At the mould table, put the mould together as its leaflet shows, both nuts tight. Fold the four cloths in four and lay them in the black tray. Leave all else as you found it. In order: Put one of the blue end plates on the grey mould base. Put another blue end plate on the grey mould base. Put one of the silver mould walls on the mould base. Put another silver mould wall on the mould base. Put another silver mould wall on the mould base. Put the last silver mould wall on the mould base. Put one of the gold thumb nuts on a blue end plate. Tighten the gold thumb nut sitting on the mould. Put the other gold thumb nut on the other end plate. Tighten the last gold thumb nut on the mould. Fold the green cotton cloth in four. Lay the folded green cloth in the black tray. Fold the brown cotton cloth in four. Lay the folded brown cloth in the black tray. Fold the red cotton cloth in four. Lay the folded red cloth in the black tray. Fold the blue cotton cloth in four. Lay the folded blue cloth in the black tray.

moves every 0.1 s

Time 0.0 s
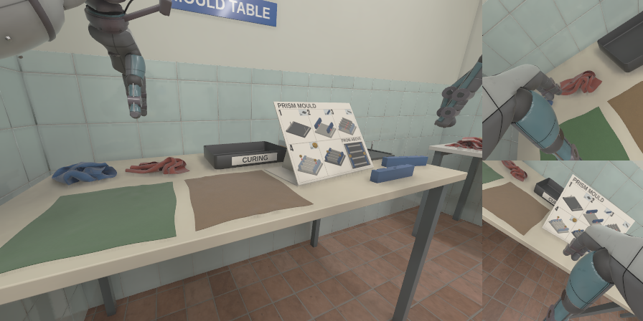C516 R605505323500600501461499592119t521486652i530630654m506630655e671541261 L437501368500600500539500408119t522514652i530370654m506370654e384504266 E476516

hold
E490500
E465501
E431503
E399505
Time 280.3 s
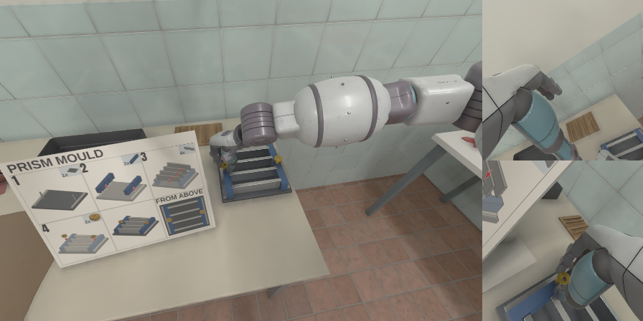C549 R485624353499600499436500577018t519537653i531576654m505574654e617546326 L491496364500600501519501402119t522514652i530370654m506370654e403503309 E489549

R498500499501525499500
R498500499501522499500t508526491m501493497
R498500499501519499500
R498500499501515499500e482502509
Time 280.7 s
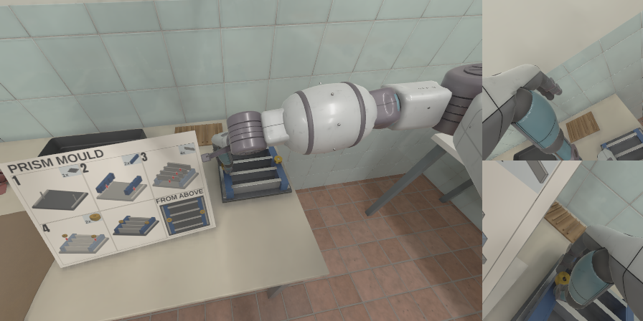C549 R485624353499600500463500593018t520538653i531577654m505575654e611549329 L491496364500600501519501402119t522514652i530370654m506370654e403503309 E489549

R498500499500510499500
R497500499500505499500
hold
hold
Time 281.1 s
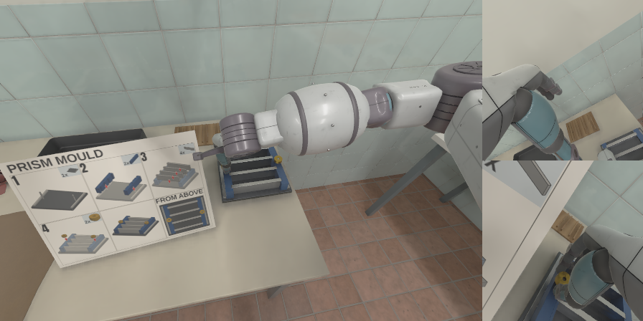C549 R485624353499600500472500596018t521538652i531577654m505575654e608549331 L491496364500600501519501402119t522514652i530370654m506370654e403503309 E489549

R498500499t506523493i499486495
Rt503511497i499493498m500497499
Rt500499500i500500501m500501500
Ri500501500
hold
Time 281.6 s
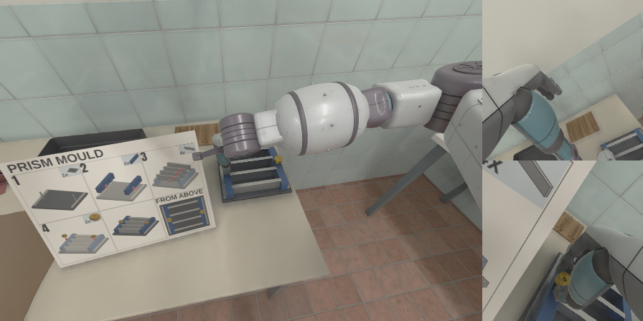C549 R485624353499600500472500596021t520536653i531578655m505576654e608549331 L491496364500600501519501402119t522514652i530370654m506370654e403503309 E489549

Rt501500500i500501499m500501500
Rt501498500i500502500m500501500
Rt501494500i500506500m501507500
Rt501494500i500506500m501509499
Rt500497500i499504500m501510499
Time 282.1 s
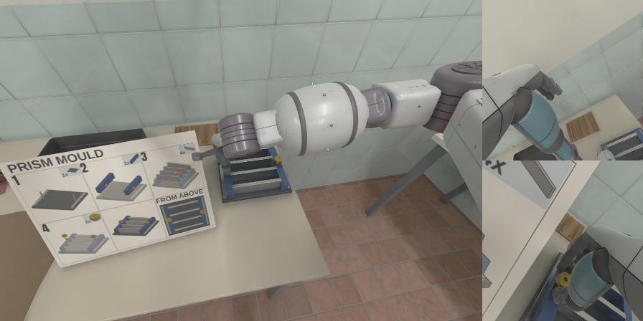C549 R485624353500600500472500596032t521531653i531584654m506583654e608549331 L491496364500600501519501402119t522514652i530370654m506370654e403503309 E489549

Rm500504500
Rm500500501
Rm500498501
hold
Rm500499500
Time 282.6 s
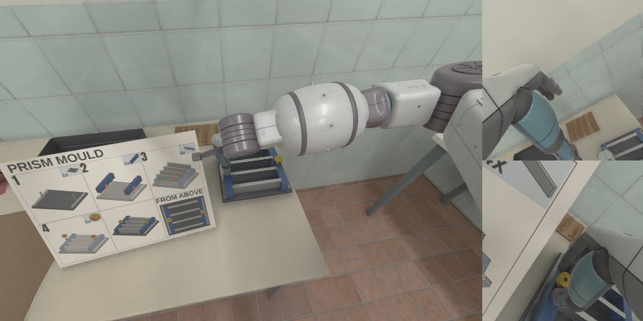C549 R485624353500600500472500596034t521531653i530585654m506586655e608549331 L491496364500600501519501402119t522514652i530370654m506370654e403503309 E489549

hold
R500500500500498500500
R500500500500492500500
R500500500500484500500
R501500500500478500500
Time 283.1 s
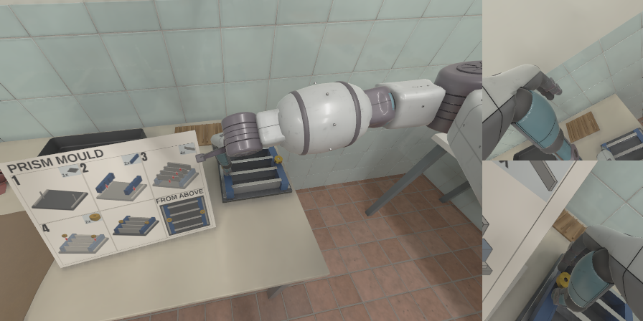C549 R485624352500600500462500592034t521531653i530585654m506585655e610548330 L491496364500600501519501402119t522514652i530370654m506370654e404503309 E489549

R501500499500473501500e521490489
R501499499499468501500
R500499500499464501500
R500500500499464501500e511481494
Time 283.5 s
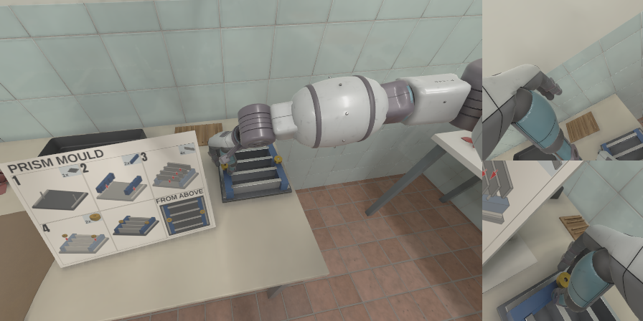C549 R485624352501600500427501568034t521531653i530585654m506585655e617544326 L491496364500600501519501402119t522514652i530370654m506370654e403503309 E489549

R500500500499465501500
R501499501499468501500e498472501
R501499501499470501500
R500498502499472501500
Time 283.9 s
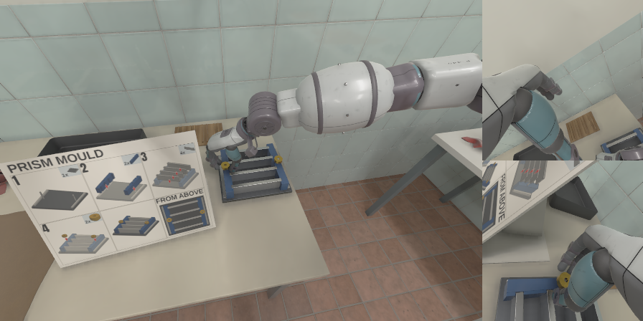C549 R485624352501600501404501529034t521531653i530585654m506585655e617534326 L491496364500600501519501402119t522514652i530370654m506370654e403503309 E489549

R500499501499472501500
R500499501499471501500e497525502
R500500500499470501500e497544501
R501501500499466500500e492545503
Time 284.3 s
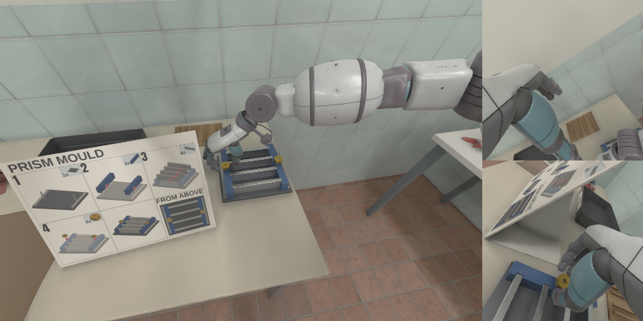C549 R485624352500600501401500489034t521531653i530585654m506585655e616542327 L491496364500600501519501402119t522514652i530370654m506370654e403503309 E489549

R501500501499461500500
R500500501499457500500
R499500500499456500500e463512517
R499500500499455499500
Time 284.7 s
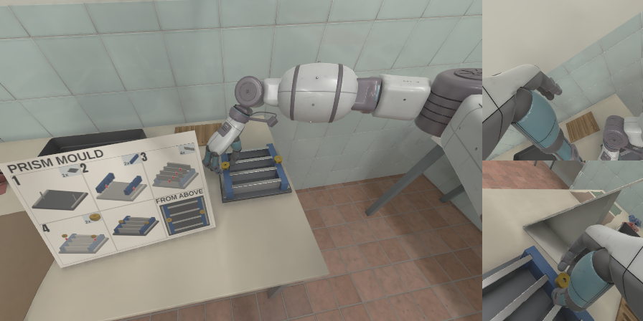C549 R486624352499600501422499438034t521531653i530585654m506585655e607552331 L491496364500600501519501402119t522514652i530370654m506370654e403503309 E489549

R499499501500455499500e455502519
R499500500500455499500
R500500501500455499500e455497516
R499500501500456498500e454491515
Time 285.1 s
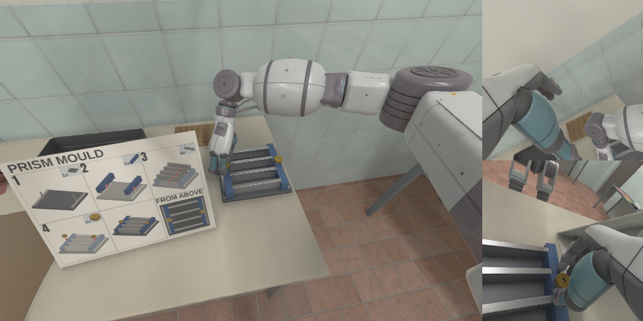C549 R485624352498600500473500404034t521531653i530585654m506585655e591553337 L491496364500600501519501402119t522514652i530370654m506370654e403503309 E489549

R499499501500457498500e454485514
R499499500500459498500
R500499501500462498500e465490508
R500500500501467498500
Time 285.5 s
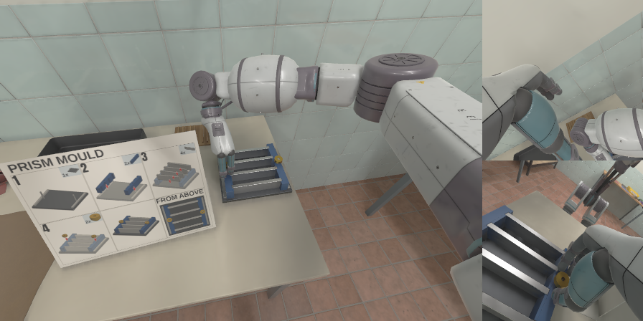C549 R486624353499600499529500404034t521531653i530585654m506585655e576549342 L491496364500600501519501402119t522514652i530370654m506370654e404503309 E489549

R500500501501472499500e476489505
R499500500501477499500e481481504
R500499500500481499500e483479503
R500499500500487499500
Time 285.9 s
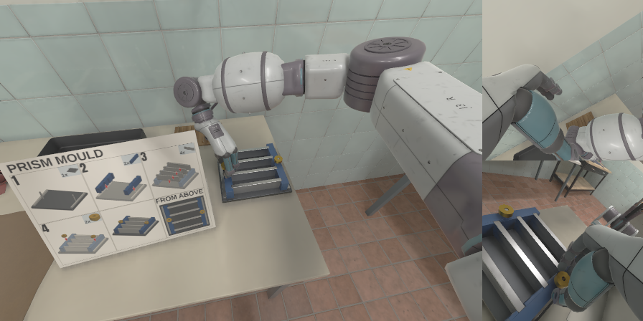C549 R485624353499600500559500419034t521531653i530585654m506585655e568543343 L491496364500600501519501402119t522514652i530370654m506370654e403503309 E489549

hold
R500501500
hold
hold
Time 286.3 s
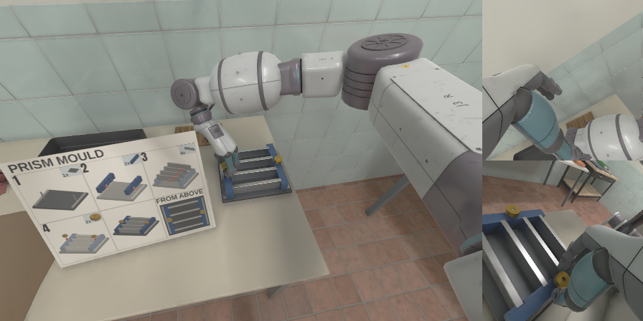C549 R485624353500600500563500422034t521531653i530585654m506585655e567542343 L491496364500600501519501402119t522514652i530370654m506370654e403503309 E489549

Ri500499500m500498500
Rt500504500i500496500m500495500
Rm500495500
Ri500496500m500495500
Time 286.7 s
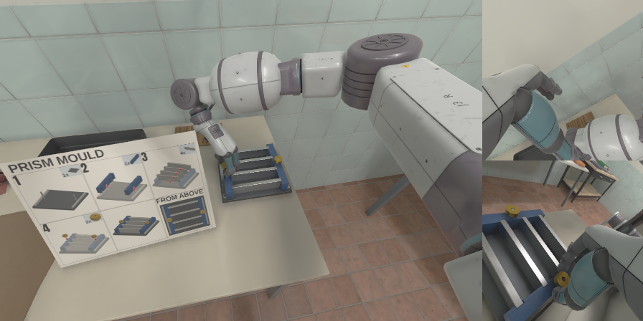C549 R485624353500600500563500422027t521534653i530581654m506581655e567542343 L491496364500600501519501402119t522514652i530370654m506370654e403503309 E489549

R500500500t500503500i500496500m500495500
Rt500498500i500496500m500495500
Ri500499500m500495500
Ri500501500m500495500
Rt501506499i500496499m500498499
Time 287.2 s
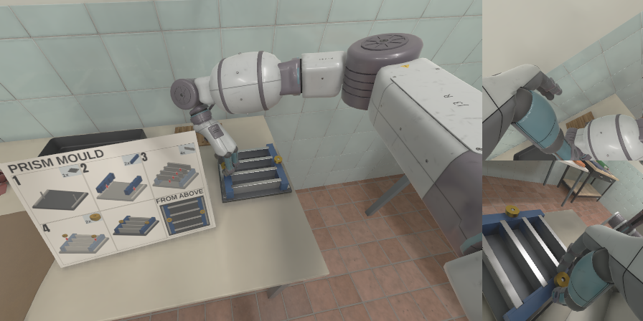C549 R485624353500600500563500422025t521532653i530580655m506575655e567542343 L491496364500600501519501402119t522514652i530370654m506370654e403503309 E489549

Rt502516496i500490497m500496497
Rt502524494i500485495m500494496
Rt502517496i500489497
Ri499489497
Rt502516496
Ri499488496m501495498
hold
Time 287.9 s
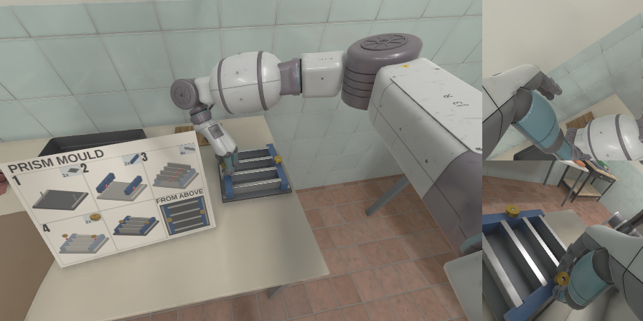C549 R485624353500600500563500422020t521536653i530578654m506575654e567542343 L491496364500600501519501402119t522514652i530370654m506370654e403503309 E489549

hold
R500500500500505500500
R500500500500511500500
R500500500500516500500
R501500500500519500500e511502499
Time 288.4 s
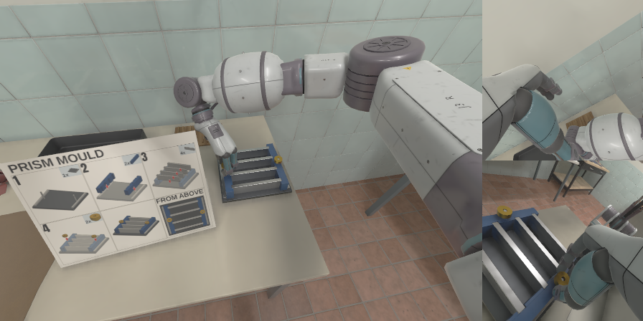C549 R485624353500600500553500415020t521536653i530578654m506575654e569543343 L491496364500600501519501402119t522514652i530370654m506370654e403503309 E489549

R501500500500523500500
R500500499500527500500
R500500499500530500500t502519495i500487496m500494498e523504496
R501500499500532501500t502518495i500488496m500495498
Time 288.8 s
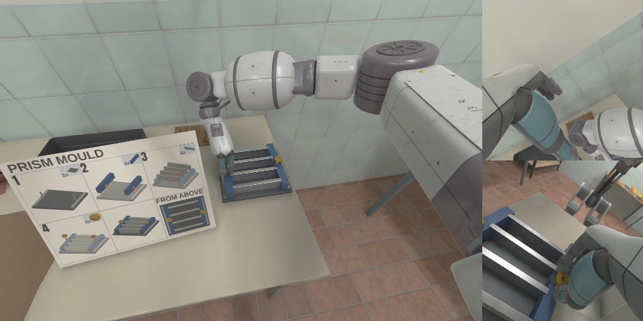C549 R485624353501600500519500402020t521536653i530577654m506574654e576544342 L491496364500600501519501402119t522514652i530370654m506370654e403503309 E489549

R501500499500532501500t502520494i499487496m500495498e528502494
R501500499499532501500t503522493i499486495m501494497
R500500499499533501500t504525492i499484494m501493497
R500500498500533501500e534501490
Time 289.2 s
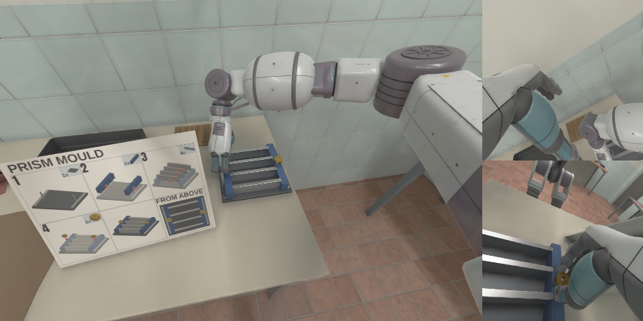C549 R485624353501600500475500403020t521536653i530577654m506574654e587546339 L491496364500600501519501402119t522514652i530370654m506370654e403503309 E489549

R500500498500533501500i499484495
R500500498500533501500e532497489
R500500498500533501500
R500500498500533501500e532494487
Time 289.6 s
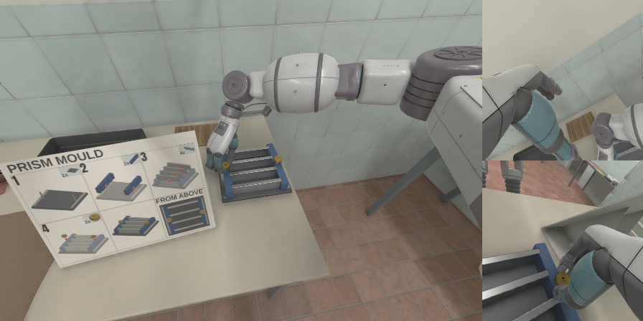C549 R485624353501600500434501425020t521535653i530577654m506574654e600544335 L491496364500600501519501402119t522514652i530370654m506370654e403503309 E489549

R500500498500533501500
R500500497500533501500
R499500497500532501500e525487488
R499500497500532501500
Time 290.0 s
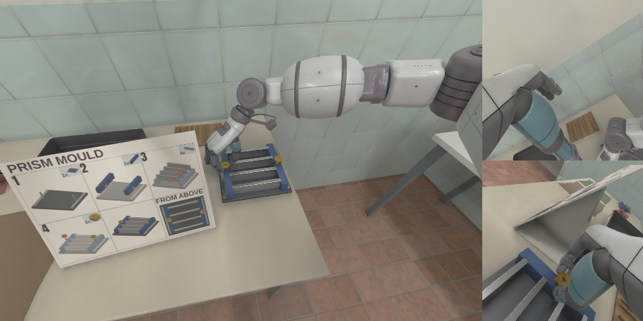C549 R485624353501600500408501461020t520535653i530576654m506574654e610541330 L491496364500600501519501402119t522514652i530370654m506370654e403503308 E489549

R499500497500532501500e516477491
R499500497500532501500t505526492m500494498
R499500497501530501500
R499500497501528500500e508489495
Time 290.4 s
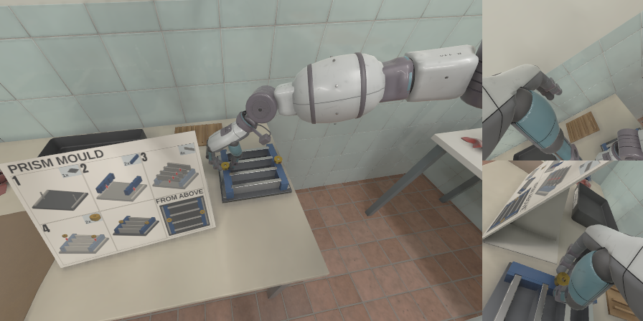C549 R485624353500600500400500504020t520535653i530576654m506574654e615532327 L491496364500600501519501402119t522514652i530370654m506370654e403503309 E489549

R498501497500527500500e509514495
R498501497500529500500e512528494
R499501497501531500500
R498501497501532500500
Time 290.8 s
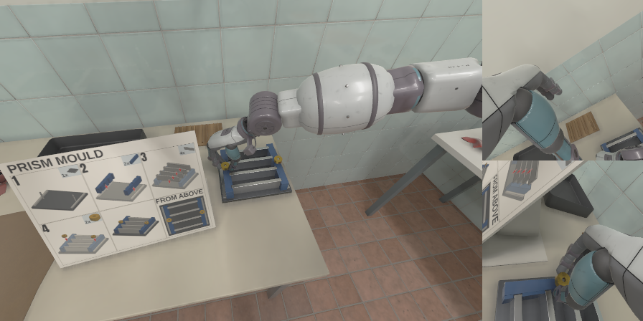C549 R485624353500600499410500543020t519536653i529576654m505575654e618538325 L491496364500600501519501402119t522514652i530370654m506370654e403503308 E489549

R498501498501532500500
R498500498501532500500
R498500498501531499500e486515508
R498501498501528499500
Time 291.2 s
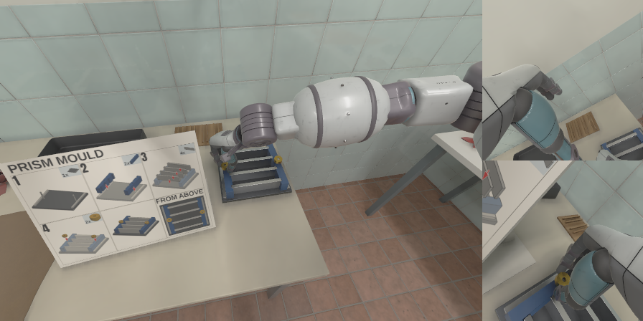C549 R485624353499600499437500578020t519536653i530577654m505575654e616546326 L491496364500600501519501402119t522514652i530370654m506370654e403503309 E489549

R497501498501525499500t507525492
R498500498501521499500e481506510
R498500498500517499500
R498501498500514499500
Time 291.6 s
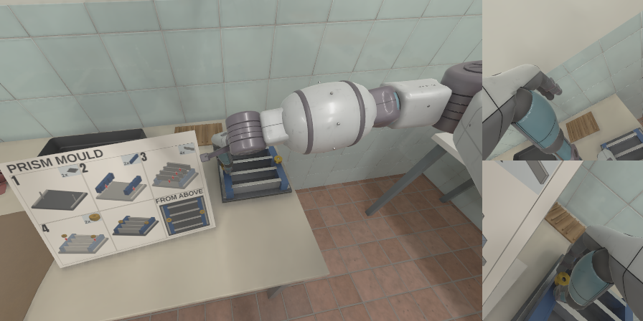C549 R485624353499600500463500593020t520536653i530577654m505575654e610548329 L491496364500600501519501402119t522514652i530370654m506370654e403503309 E489549

R498501498500510499500
hold
hold
Rt506520494i500487495m501495498
Rt502508498i500495498m500498499
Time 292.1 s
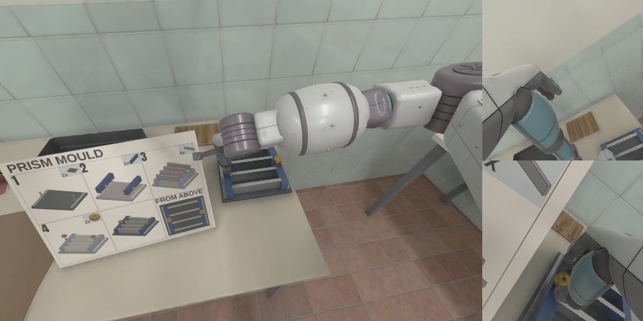C549 R485624353500600500472500596020t520536653i530577654m506575654e608549330 L491496364500600501519501402119t522514652i530370654m506370654e403503309 E489549

Rt500499500i499500500m500501500
Ri499500500
Rt500499500i500501500
Rt501499500m500500499
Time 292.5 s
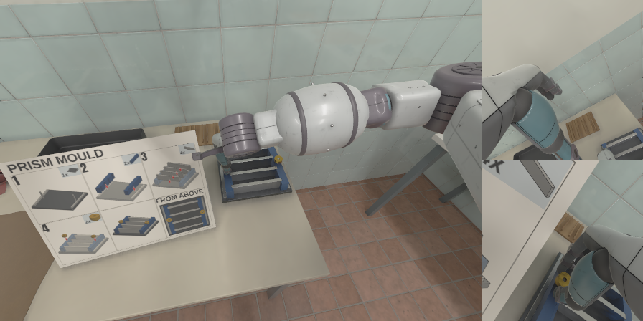C549 R485624353500600500472500596024t519534653i529579654m505578655e608549331 L491496364500600501519501402119t522514652i530370654m506370654e404503309 E489549

R499500499t501498500i500502500m500502500
Rt501494500i500506500m500507499
Rt501496500m501509499
Rt501498500m501507500
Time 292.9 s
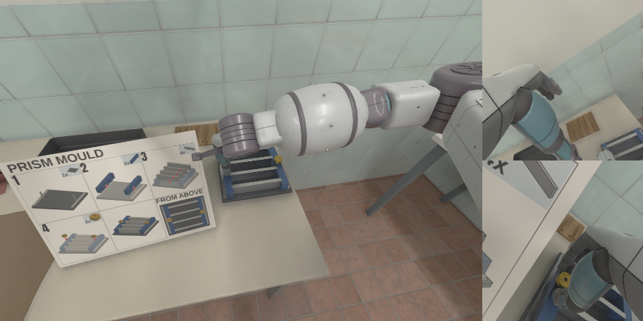C549 R485624352500600500472500596035t520530653i529585654m506585654e608549331 L491496364500600501519501402119t522514652i530370654m506370654e403503309 E489549

Rm500502500
hold
Rm500498500
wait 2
R500500500500493500500
R500500500500485500500
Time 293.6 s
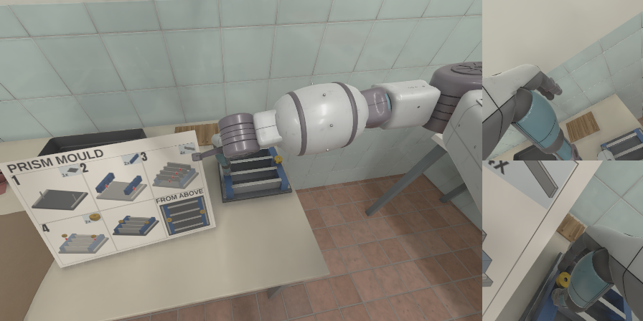C549 R484624352500600500469500595035t521530653i529585654m506585654e608549331 L491496363500600501519501402119t522514652i530370654m506370654e404503309 E489549

R501500500500478500500e518491491
R501500500500474501500
R501500500500469501500e521486489
R501501500499465501500
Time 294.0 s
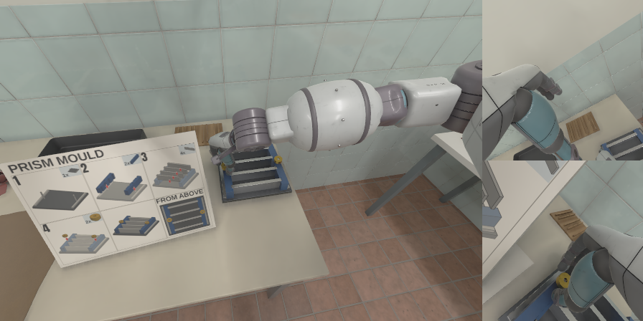C549 R485625352501600501438500579035t521530653i529585654m506585654e615546327 L491496364500600501519501402119t522514652i530370654m506370654e403503309 E489549

R501500500499464501500
R501499500499465501500e508479496
R500499500499467501500e501473500
R500499501499470501500e495472503
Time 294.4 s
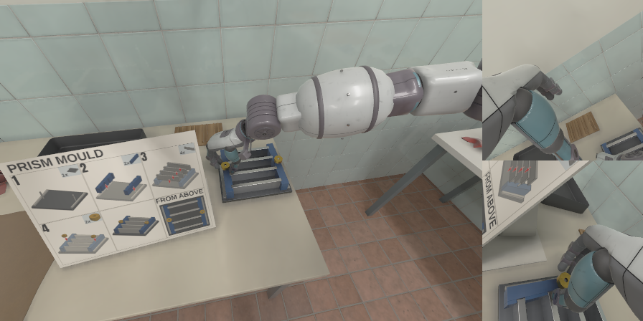C549 R485624352501600501409501540035t521530653i529585654m506585654e618537326 L491496364500600501519501402119t522514652i530370654m506370654e403503309 E489549

R500499501499472501500
R500500501499472501500
R500499501499471501500e497522502
R500500501499470501500e498543501
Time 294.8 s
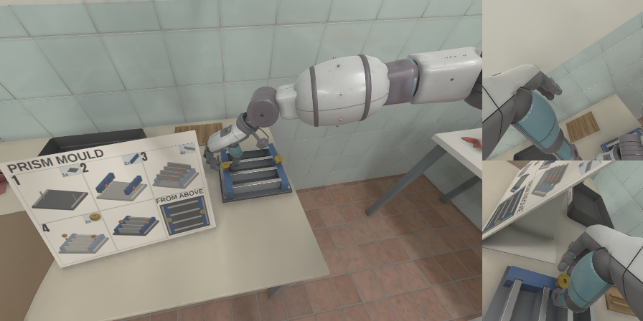C549 R485624352500600501400500502035t521530653i529585654m506585654e616535327 L491496364500600501519501402119t522514652i530370654m506370654e404503309 E489549

R502501500499467500500e494548502
R501500500499462500500
R500500501499458500500
R499500500499456500500e464513517
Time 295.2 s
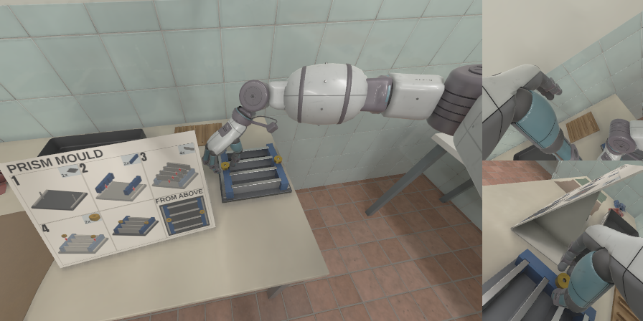C549 R485624352499600501412500453035t521530653i529585654m506585654e611550329 L491496364500600501519501402119t522514652i530370654m506370654e403503309 E489549

R499500501499455499500
R499499501499455499500e455503519
R500500501500455499500
R500500501500455499500e454497516
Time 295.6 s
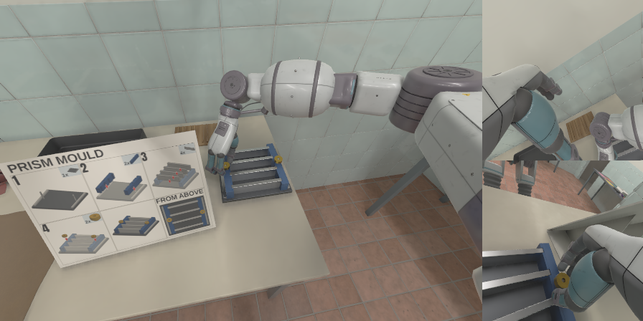C549 R485624353498600500455500411035t521530653i529585654m506585654e596553336 L491496364500600501519501402119t522514652i530370654m506370654e404503309 E489549

R500500500500455498500e454493515
R499499501500456498500e455486514
R499500500500458498500
R499499501500462498500e465490508
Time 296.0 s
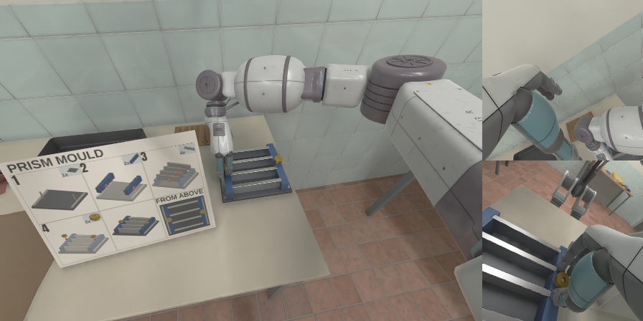C549 R485624353498600500514500401035t521530653i529585654m506585654e580550341 L491496363500600501519501402119t522514652i530370654m506370654e404503309 E489549

R500500500500466498500
R500499501501471499500e477489504
R500500500501476499500e480482504
R500499501501481499500e482477504
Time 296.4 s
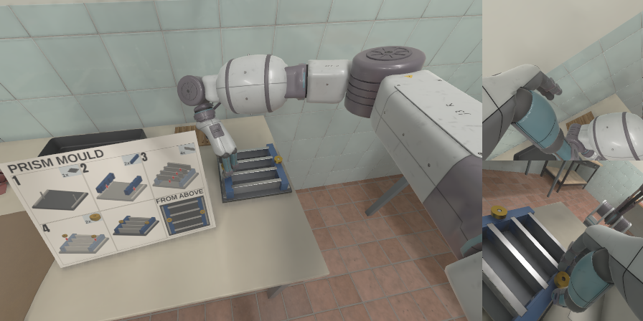C549 R485624353499600500552500415035t521530653i529585654m506585654e570546343 L491496364500600501519501402119t522514652i530370654m506370654e403503309 E489549

R500501499500486499500
R500500500500492499500
hold
R500499500500500500500
